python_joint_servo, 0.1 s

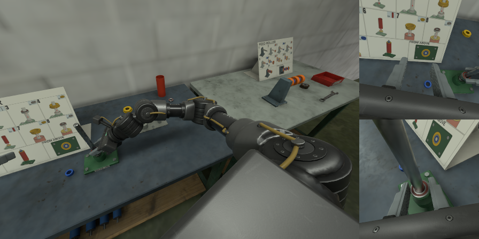R joints 63 27 -68 104 -44 -26 -100, 588 15 88, 43 70 -57, 85 -53 0, 33. L joints 71 49 -52 123 -70 -35 -59, 604 223 213, 75 -34 -56, -41 -91 0, 41. Torso joints 747. Base. Head -39 44. Camera 114 -52 567, 56 -46 -69, -63 -77 0
right.servo_j([1.095, 0.464, -1.193, 1.808, -0.765, -0.448, -1.737])
right.gripper.move(0.033)
left.servo_j([1.238, 0.862, -0.916, 2.152, -1.226, -0.605, -1.034])
left.gripper.move(0.041)
torso.move(0.747)
base.move(0.000, 0.000, 0.000)
head.move(-0.684, 0.763)

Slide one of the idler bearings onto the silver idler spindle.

right.servo_j([1.065, 0.463, -1.203, 1.790, -0.728, -0.448, -1.781])
right.gripper.move(0.000)
